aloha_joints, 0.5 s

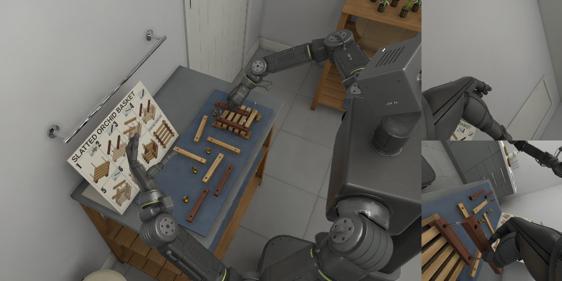R joints 51 76 -78 86 133 -36 -113, 494 -390 145, 44 -4 -90, 16 99 3, 6, tips 13 25 104, 14 50 106, 5 38 53, -8 34 48, -18 34 44. L joints 33 23 -6 100 104 -45 29, 567 115 510, -7 -99 15, -95 2 -30, 81, tips 13 10 103, 18 -89 104, 3 -89 105, -11 -90 102, -24 -88 86. Torso joints 804. Base. Camera 280 551 1195, 19 -57 -80, -95 -30 0
[0.572, 0.393, -0.101, 1.743, 1.810, -0.781, 0.510, 1.00, 0.013, 0.010, 0.103, 0.018, -0.089, 0.104, 0.003, -0.089, 0.105, -0.011, -0.090, 0.102, -0.024, -0.088, 0.086, 0.885, 1.328, -1.367, 1.507, 2.323, -0.636, -1.975, 0.08, 0.013, 0.025, 0.104, 0.014, 0.050, 0.106, 0.005, 0.038, 0.053, -0.008, 0.034, 0.048, -0.018, 0.034, 0.044, 0.804, 0.000, 0.000, 0.000]

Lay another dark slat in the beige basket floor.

[0.573, 0.393, -0.101, 1.740, 1.810, -0.781, 0.509, 1.00, 0.013, 0.010, 0.103, 0.018, -0.089, 0.104, 0.003, -0.089, 0.105, -0.011, -0.090, 0.102, -0.024, -0.088, 0.086, 0.778, 1.363, -1.295, 1.188, 2.586, -0.902, -2.350, 0.00, 0.014, 0.040, 0.100, 0.016, 0.034, 0.099, 0.005, 0.037, 0.053, -0.008, 0.034, 0.048, -0.018, 0.034, 0.044, 0.804, 0.000, 0.000, 0.000]
